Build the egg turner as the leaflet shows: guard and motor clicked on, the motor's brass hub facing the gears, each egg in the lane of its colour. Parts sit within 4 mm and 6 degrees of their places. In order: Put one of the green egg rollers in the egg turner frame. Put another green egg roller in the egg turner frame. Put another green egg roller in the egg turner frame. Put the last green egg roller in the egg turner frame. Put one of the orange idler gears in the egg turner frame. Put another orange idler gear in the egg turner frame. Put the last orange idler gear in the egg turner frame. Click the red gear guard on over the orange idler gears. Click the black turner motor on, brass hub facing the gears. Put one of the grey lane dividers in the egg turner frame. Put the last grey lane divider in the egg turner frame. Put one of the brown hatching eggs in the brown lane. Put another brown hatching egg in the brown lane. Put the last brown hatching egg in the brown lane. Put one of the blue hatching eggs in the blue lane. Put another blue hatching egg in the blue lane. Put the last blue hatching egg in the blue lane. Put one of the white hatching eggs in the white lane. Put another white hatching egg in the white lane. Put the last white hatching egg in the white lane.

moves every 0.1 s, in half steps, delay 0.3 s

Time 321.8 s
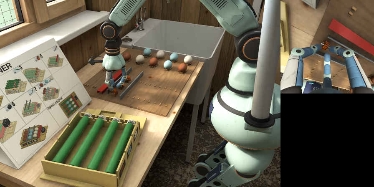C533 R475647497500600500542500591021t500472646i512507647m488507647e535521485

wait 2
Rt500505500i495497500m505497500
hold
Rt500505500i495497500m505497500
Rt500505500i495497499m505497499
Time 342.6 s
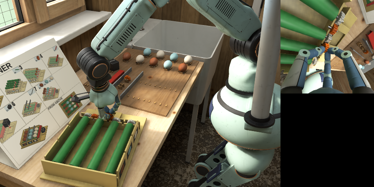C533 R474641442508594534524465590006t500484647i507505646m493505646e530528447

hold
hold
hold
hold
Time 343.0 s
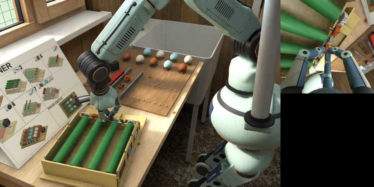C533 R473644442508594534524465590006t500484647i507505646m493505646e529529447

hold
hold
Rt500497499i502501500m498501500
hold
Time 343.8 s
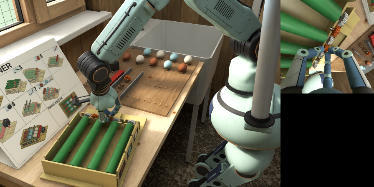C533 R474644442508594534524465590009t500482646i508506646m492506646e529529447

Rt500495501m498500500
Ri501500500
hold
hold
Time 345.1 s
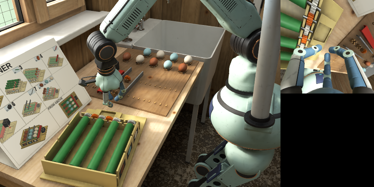C533 R476637460506597526528474592018t500475647i511507646m489507646e536519460

R517498608485508505500
R519500609485508505500
R519500609485506505500
R519500609485506505500
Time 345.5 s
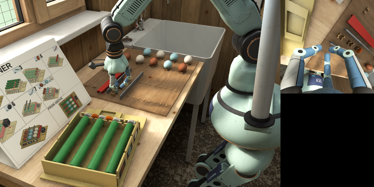C533 R480636483503599514533486593018t500475647i511507646m489507646e541514474

R516504603487506506500
R515512596488506504500
R515520588488504504500
R511528563492502504500
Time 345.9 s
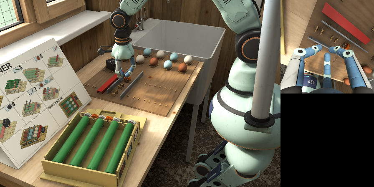C533 R485636506500600502538498592018t500475647i511507646m489507646e545513487

R507530541496502501500
R502520518
R502508507
hold
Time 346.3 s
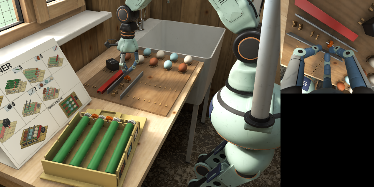C533 R488641525496600493541508591018t500475647i511507646m489507646e543518500

hold
hold
R501514498
R503528499
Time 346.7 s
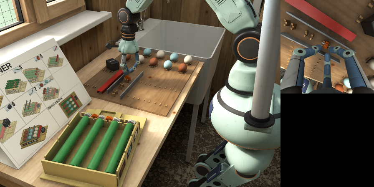C533 R488643527497600492542508591018t500475647i511507646m489507646e543519500

R500530500499502502500
R500522500
R500512500
R500504500
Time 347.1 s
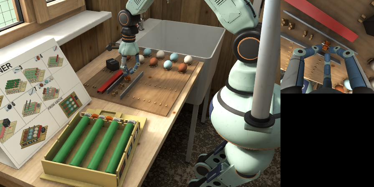C533 R488646527497600493541508591018t500475647i511507646m489507646e542520501

hold
hold
Rt500502501i498498500m502499500
hold
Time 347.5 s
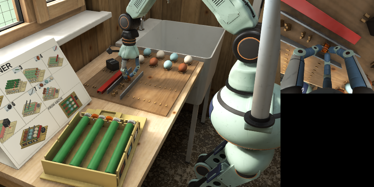C533 R488649527496600492542509590018t500475647i511507646m489507646e541522502

Rt500502501
Rt500502501i498499500m502499500
Rt500503501i498499500m502499500
Rt500503500i498499500m502498500
Rt500505499i497498499m503498499
Rt500505499i497498499
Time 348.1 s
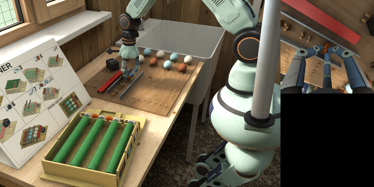C533 R488649527496600492542509590013t500477648i509505646m491506646e541522502

Rt500505499m503498499
Rt500506498i496497498m503497498
Rt500507498
Rt500508497i496496497m504496497
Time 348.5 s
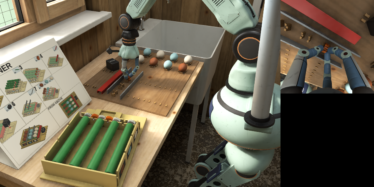C533 R488649527496600492542509590009t500480649i507505646m492505646e541522502

hold
Rt500508497i497495498m503496498
hold
hold
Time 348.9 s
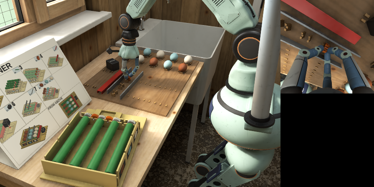C533 R488649527496600492542509590008t500481649i507505646m493505646e541522502

R500500500
R500492500
R500484500
R500474500
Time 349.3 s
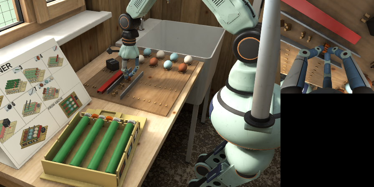C533 R488649527496600492542509590008t500481649i507505647m493505646e541522502

R500470500
R500478500
hold
hold
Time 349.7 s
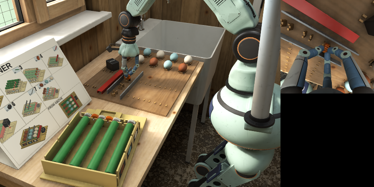C533 R488646527496600492542509590008t500482649i507505647m493505646e542520501

hold
R499490472503498499500
R499480442504496499500
R499480419505494498500
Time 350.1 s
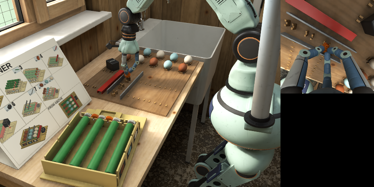C533 R488643527496600492542509590007t500483648i507504647m493504646e543519500

R500484404505494498500
R499488400505494498500
R499490400505494498500
R499492396505494498500
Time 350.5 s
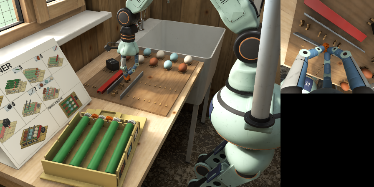C533 R488640514497600496539505592007t500483648i507504647m493504646e545515494

R498492397503494497500
R499494400503494499500
R499494400504494499500
R500492398505494498500
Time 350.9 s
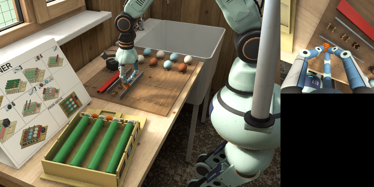C533 R488638491499600500535500594007t500483648i507504647m493504646e546511483

R498492397505494498500
R499494400505494498500
R499496400503494497500
R500500404503496497500
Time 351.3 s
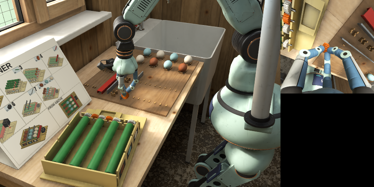C533 R488636469500600504531496595007t500483648i507504647m493504646e547509472

R498504415503496499500
R499510432503496499500
R500514453
R500512475500498500500
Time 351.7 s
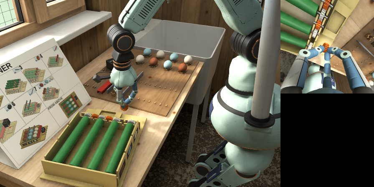C533 R488636448501600508527492596007t500483648i507504647m493504646e545510462

R500506489
hold
hold
R499504502
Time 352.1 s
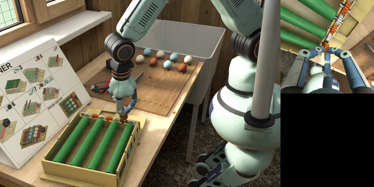C533 R487638439501600510525490596007t500483648i507504647m493504646e543513456

R499510502
R500512500
R500512500
R500514500502500501500
R500514500
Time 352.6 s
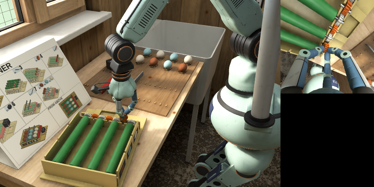C533 R487639439501600509525491596007t500483648i507504647m493504646e542514456

R500514500
R500514500
hold
R500502500
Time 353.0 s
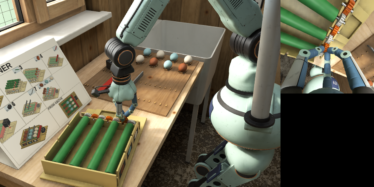C533 R487642439501599510525490596007t500483648i507504647m493504646e541515455

hold
hold
Rt500498499i502501500m498501500
hold
Rt500497499
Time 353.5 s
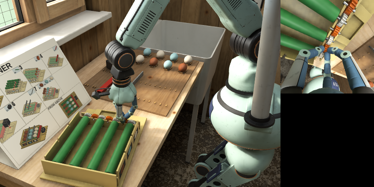C533 R487644439501599510525490596007t500483648i507504647m493504646e540516455

Rt500497500i502501500m498501500
Rt500497500i502501500m498501500
Rt500497499i502501500m497501500
Rt500497499i502501500
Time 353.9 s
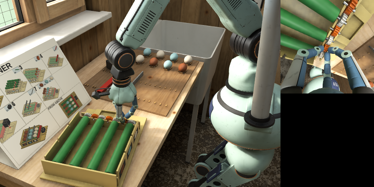C533 R487644439501599510525490596010t500481647i509505647m491505646e540516455

Rt500497499
Rt500496500
Rt500496500
hold
